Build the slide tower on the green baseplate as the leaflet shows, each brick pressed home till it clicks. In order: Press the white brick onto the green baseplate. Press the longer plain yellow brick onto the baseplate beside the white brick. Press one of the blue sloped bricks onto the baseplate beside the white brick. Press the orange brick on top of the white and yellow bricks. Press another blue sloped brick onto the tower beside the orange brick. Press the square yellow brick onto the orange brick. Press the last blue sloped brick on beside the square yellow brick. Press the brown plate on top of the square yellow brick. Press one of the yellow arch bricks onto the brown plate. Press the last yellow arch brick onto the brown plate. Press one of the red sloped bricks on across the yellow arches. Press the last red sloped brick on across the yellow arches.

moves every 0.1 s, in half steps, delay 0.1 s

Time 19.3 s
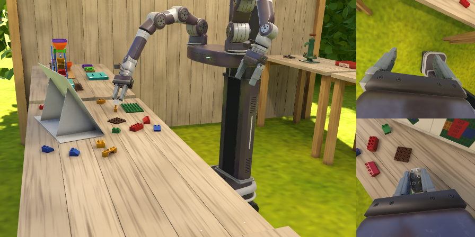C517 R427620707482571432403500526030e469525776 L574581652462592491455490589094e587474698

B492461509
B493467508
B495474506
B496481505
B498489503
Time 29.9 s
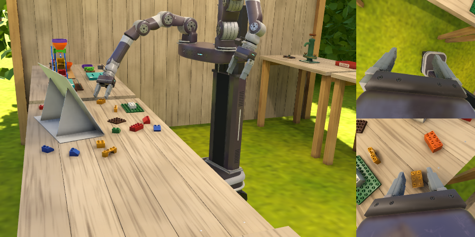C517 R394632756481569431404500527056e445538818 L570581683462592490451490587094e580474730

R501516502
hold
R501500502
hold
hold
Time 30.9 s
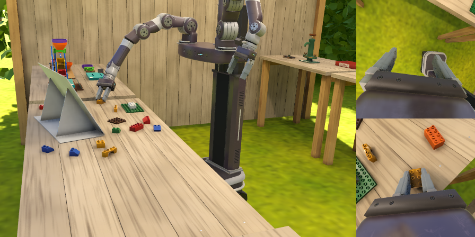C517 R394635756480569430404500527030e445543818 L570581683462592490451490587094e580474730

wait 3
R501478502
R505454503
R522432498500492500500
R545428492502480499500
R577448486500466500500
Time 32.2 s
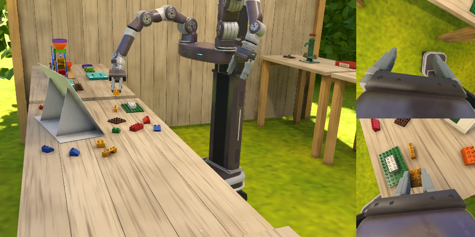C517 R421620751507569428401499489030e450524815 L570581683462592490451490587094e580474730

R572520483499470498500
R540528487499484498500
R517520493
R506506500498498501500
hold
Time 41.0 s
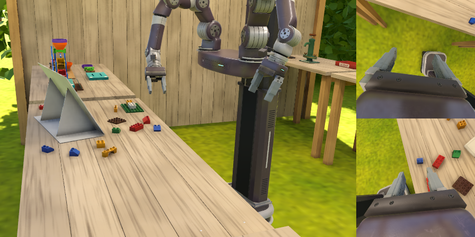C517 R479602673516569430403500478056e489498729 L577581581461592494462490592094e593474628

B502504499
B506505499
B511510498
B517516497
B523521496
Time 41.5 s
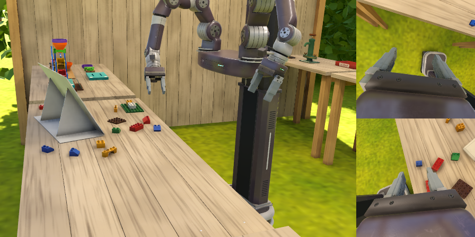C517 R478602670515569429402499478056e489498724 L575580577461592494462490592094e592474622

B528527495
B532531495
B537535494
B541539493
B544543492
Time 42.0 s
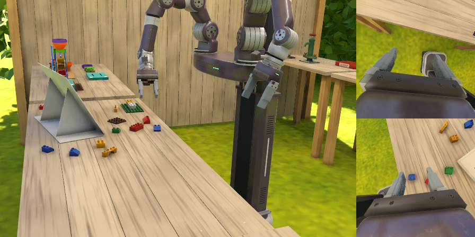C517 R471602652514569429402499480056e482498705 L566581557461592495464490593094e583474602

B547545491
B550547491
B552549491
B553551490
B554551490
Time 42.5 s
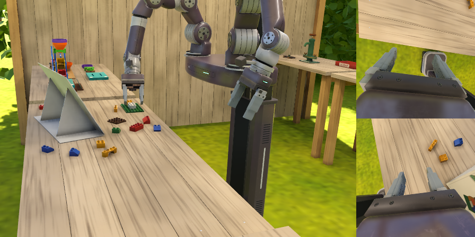C517 R458602622512569429401500483056e471498675 L550581525461592496467490594094e568474569

B554551490
B553550491
B552549491
B550547491
B547545491
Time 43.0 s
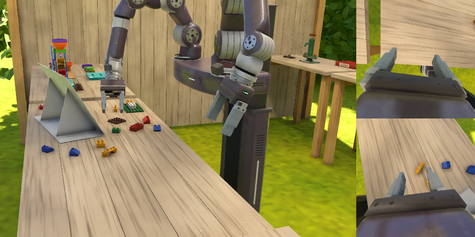C517 R440602587509569428401500487056e456498643 L528581486461592498471490595094e550474533

B544542492
B540539493
B536535494
B532530494
B527525495
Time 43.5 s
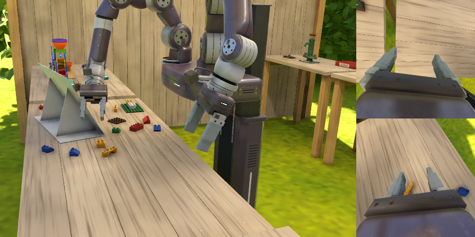C517 R427602562507569428401500489056e444498617 L512581459461592499473490596094e535474504

B522521496
B516516497
B511510498
B505505499
hold
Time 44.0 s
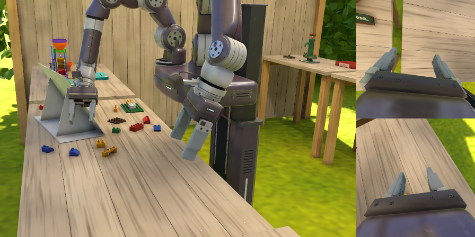C517 R421602552507569428400500491056e438498605 L505581447461592499474490596094e527474491

hold
hold
hold
hold
hold
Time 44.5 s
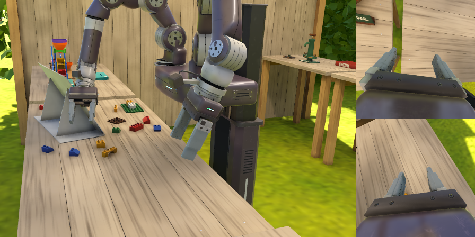C517 R421602552507569428400500491056e438498604 L505581447461592499474490596094e527474490

hold
R483494505504504501500
R460490505509508502500
R433488504515512500500
R413490507519516501500
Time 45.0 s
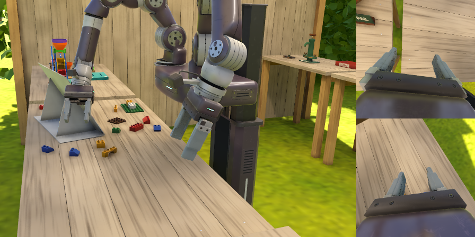C517 R415601552504572431400499494056e438497604 L505581447461592499474490596094e527474490

R401496510523520500500
R398502515527524499500
R400510523531528498500
R407516533532530497500
R428522546536530495500
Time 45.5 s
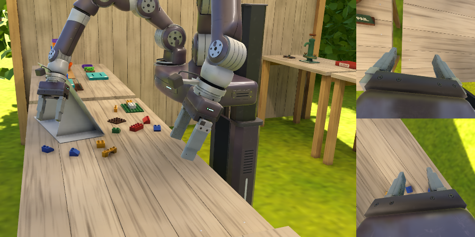C517 R392602555495585447401501511056e432497602 L505581447461592499474490596094e527474490

R449530557538532494500
R473538569537534492500
R496544576535532491500
R511556572530528488500
R518564559526524489500
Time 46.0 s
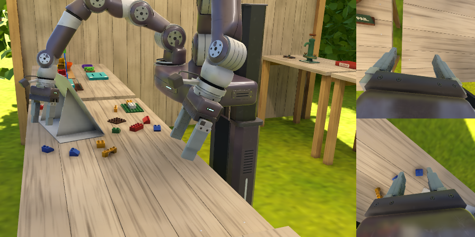C517 R381612571492598481409500541056e426501600 L505581447461592499474490596094e527474491

R514558536519516493500
R507544512509508495500
R505526503
hold
hold
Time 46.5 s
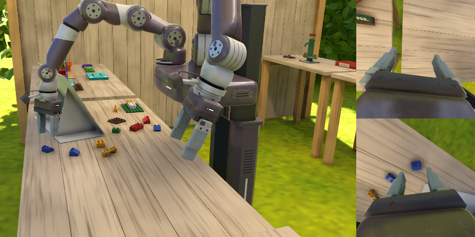C517 R382623577496600492413500550056e423511598 L505581447461592499474490596094e527474490

hold
hold
R497518503
R494538502
R496550501
R498548501
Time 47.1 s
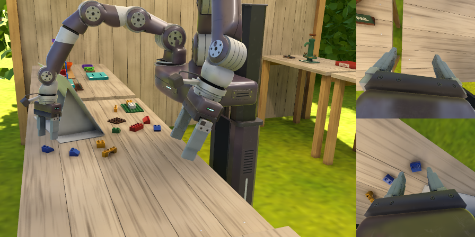C517 R382627577496600493413500550056e422514598 L505581447461592499474490596094e527474490

R501542502
R502532501
R501516502
hold
hold
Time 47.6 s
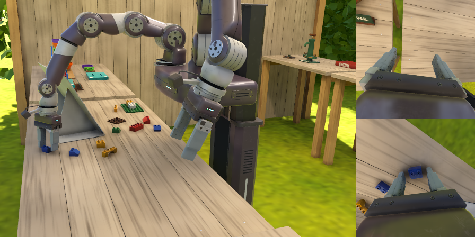C517 R382637577496600493413500550056e420523597 L505581447461592499474490596094e527474490

R501498502500500500460
R501498502500500500460
R501498502500500500460
R501498502500500500490
R502498501500500500490
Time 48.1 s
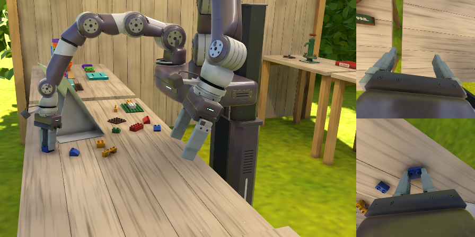C517 R381637577496600493413500550030e420523597 L505581447461592499474490596094e527474490

R502498501500500500490
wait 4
R501474502
R502448501
R518426491498500501500
R539418477498498501500
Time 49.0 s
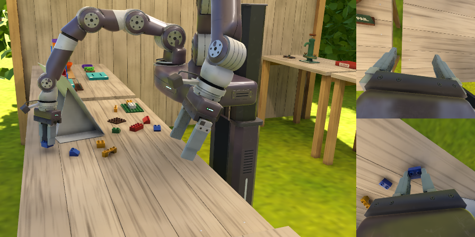C517 R382630576495600493413500550030e421518597 L505581447461592499474490596094e527474490

R565430464496496501500
R586448458496496501500
R597454468496498501500
R602452485496504501500
R597450515496512499500
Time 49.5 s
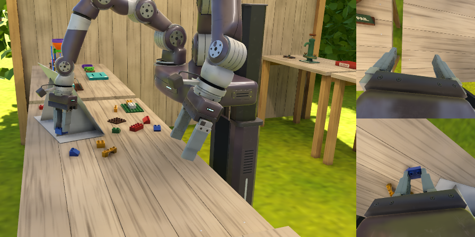C517 R399616568493599490412499548030e432498592 L505581447461592499474490596094e527474490

R588450543496518499500
R570456560498522499500
R554464570499526498500
R538472573501528498500
R530478573501528498500
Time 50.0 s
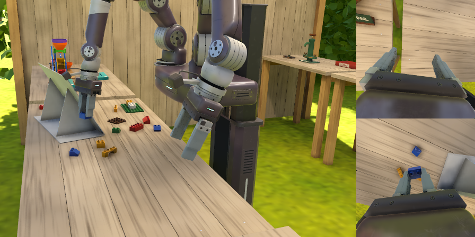C517 R419603580490599488423500564030e445482598 L505581448461592499474490596094e527474491

R526482572501528498500
R523486570502528499500
R519488570502528499500
R516490566501528498500
R513494565501528498500
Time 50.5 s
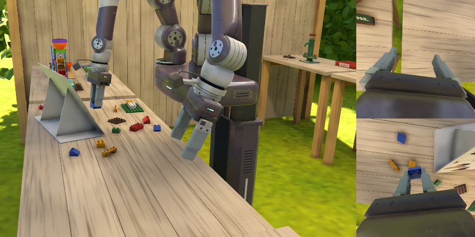C517 R425598597489599491441500581030e451476609 L505581447461592499474490596094e527474490

R511496563503530497500
R510498561504530499500
R510500559502528499500
R505500559500528500500
R503502559502528499500
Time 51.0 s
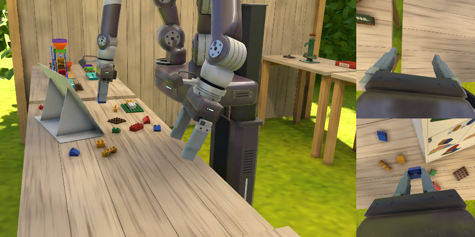C517 R427597612488599495463500593030e452473618 L505581447461592499474490596094e527474490

R502504560502528499500
R499506558502528499500
R497508557500528500500
R495510559500528500500
R491510560501528502500
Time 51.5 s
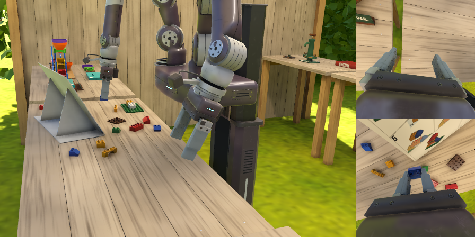C517 R426598625488599498485500599030e452474627 L505581448461592499474490596094e527474490

R489512561501528502500
R488512561501528504500
R486514562503528503500
R484514562503528505500
R484514562502528506500
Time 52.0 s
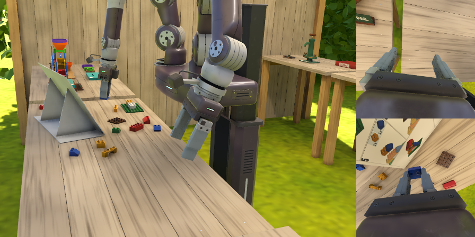C517 R422601642485599502513500599030e451478636 L505581448461592499474490596094e527474490

R486512562502528508500
R488512561504528507500
R491512558503528505500
R494512555503528505500
R498512554503526505500
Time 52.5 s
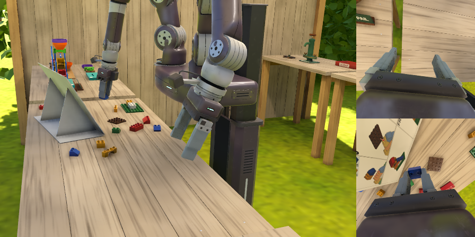C517 R419605657481598508537500593030e451483644 L505581448461592499474490596094e527474490

R503514551503526503500
R509516547500528500500
R509518543499528498500
R511522541499528498500
R514526536497526497500
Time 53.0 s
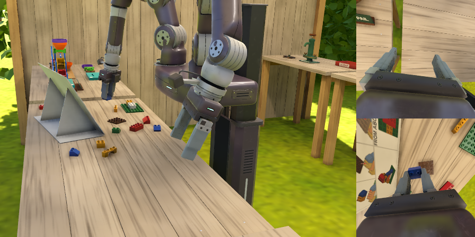C517 R420609670483598513559500581030e449487651 L505581448461592499474490596094e527474490

R515528531497526495500
R512530530494526493500
R511534526492524492500
R510536522492522492500
R507530519492518494500
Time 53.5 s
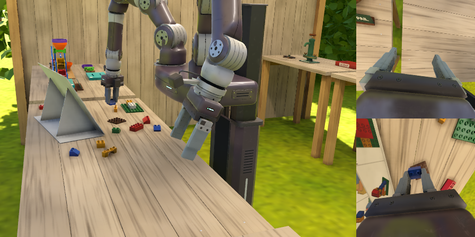C517 R423618677491599510576500565030e443492662 L505581448461592499474490596094e527474490

R506524513495514495500
R504512507497508497500
R501502502
R500498500
hold
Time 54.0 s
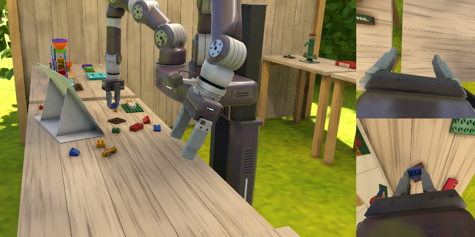C517 R424622680496600507581499558030e438497669 L505581448461592499474490596094e527474490

B500499500
B497491498
B492476496
B488462494
B486456493
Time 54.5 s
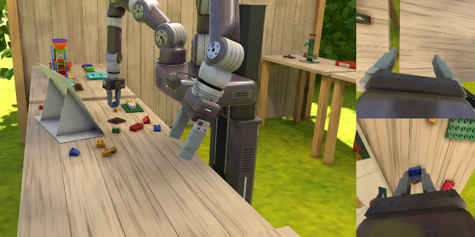C517 R424621686496600508582499558030e438497673 L504582453461592500475489596094e526474495

B487459493
B491470495
B496486498
hold
hold
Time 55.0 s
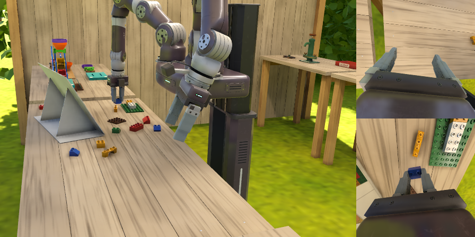C517 R425622706496600507583500556030e439497693 L501580472461592499477491597094e524474513

hold
hold
hold
hold
hold
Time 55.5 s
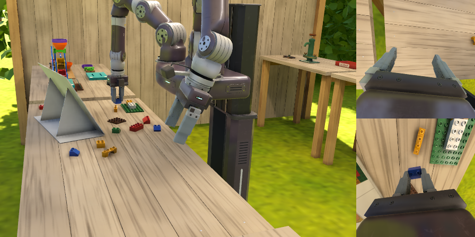C517 R425622705496600507583499556030e439497693 L501581471461592500477490597094e524474513

hold
R514498507500504500500
R530498519500508500500
R546498531500514500500
R559498536500518500500
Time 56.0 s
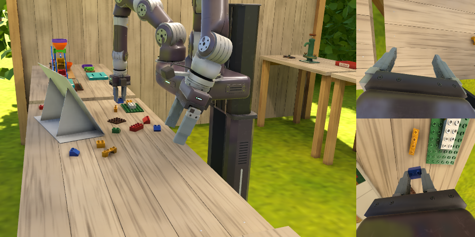C517 R429622707496600507585499553030e441497694 L501581470461592500477490597094e524474513

R569498540500520500500
R572498543500522500500
R566506544500520500500
R555516541501518498500
R534524532501512498500
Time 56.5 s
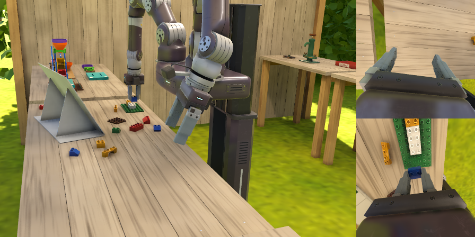C517 R446623718497600507593501537030e455497702 L501581470461592500477490597094e524474513

R516526521
R505516509
hold
hold
hold
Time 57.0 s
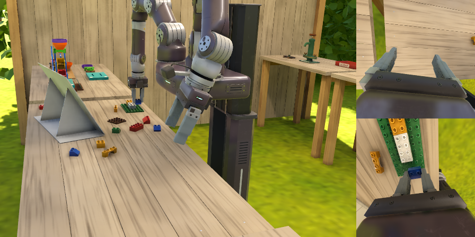C517 R449627722498600508594499534030e458502707 L501581471461592500477490597094e524474513

hold
R500500500
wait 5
R499500498
hold
hold
R500498500
hold
R498498501
R488502501501502502500
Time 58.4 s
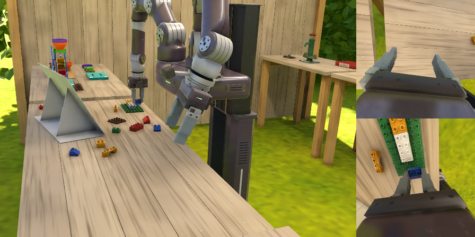C517 R449627722498600508594499534030e458502706 L501581471461592500477490597094e524474513

R477506500
R476516502
R478524504
R485526506
R494520508501500502500
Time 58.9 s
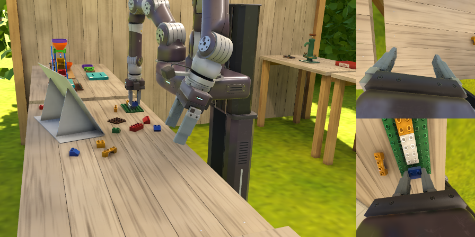C517 R444630722497600508594500533030e454505707 L501581470461592500477490597094e524474513

R500514506
R501510502
R500506500
R500502500
hold
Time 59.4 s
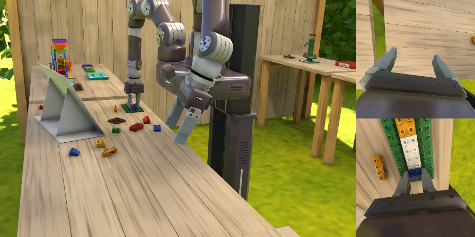C517 R443634723497600508594501533030e454509707 L501581471461592500477490597094e524474513

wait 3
R502498501
hold
R502500501
hold
R502502501
